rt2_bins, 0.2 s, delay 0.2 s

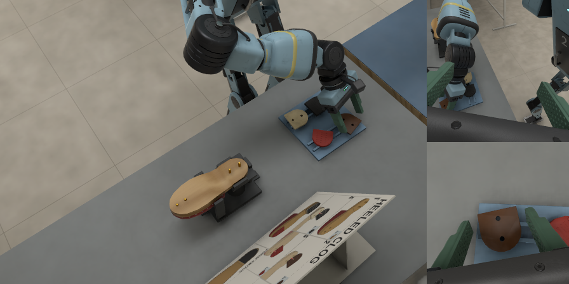R 556 -133 43, 55 11 -83, 22 -98 2, 70. L 404 58 341, -34 -84 -43, -85 47 -25, 110. Camera 871 -737 1026, -43 24 -87, 59 80 -7

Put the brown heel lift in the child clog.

0 128 128 127 128 128 128 93 128 128 128 128 128 128 0
